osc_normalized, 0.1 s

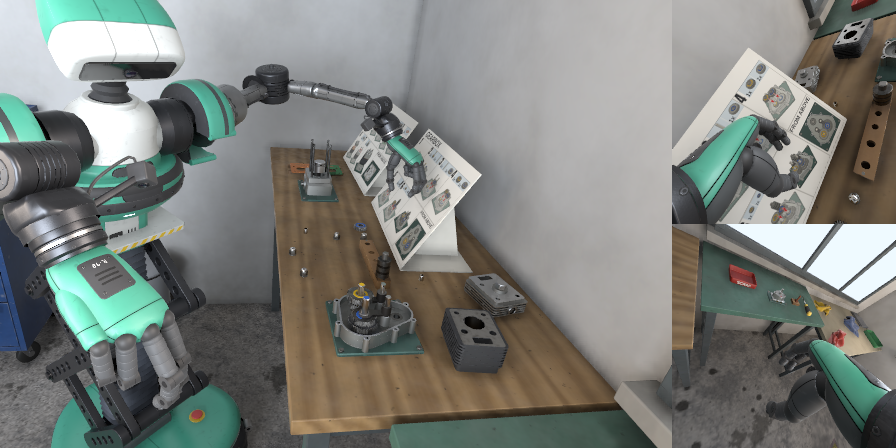R 578 -298 223, -1 1 -100, 100 8 -1, 58, tips 15 10 125, 24 83 125, 6 84 126, -10 40 66, -22 39 59. L 441 551 160, 0 0 -100, -99 -11 0, 41, tips 15 -18 124, 24 -75 125, 6 -74 125, -10 -40 66, -21 -39 59. Base. Camera 911 -485 574, -49 76 -43, 81 58 10

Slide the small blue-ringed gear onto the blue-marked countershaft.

[0.000, 0.000, 0.000, 0.000, 0.000, 0.000, -0.22, 0.000, 0.000, 0.000, 0.000, 0.000, 0.000, 0.000, 0.000, 0.000, 0.000, 0.000, 0.000, 0.000, 0.000, 0.000, -0.109, -0.002, -0.107, 0.000, 0.000, 0.000, 0.15, 0.000, 0.000, 0.000, 0.000, 0.000, 0.000, 0.000, 0.000, 0.000, 0.000, 0.000, 0.000, 0.000, 0.000, 0.000, 0.000, 0.000, 0.000]
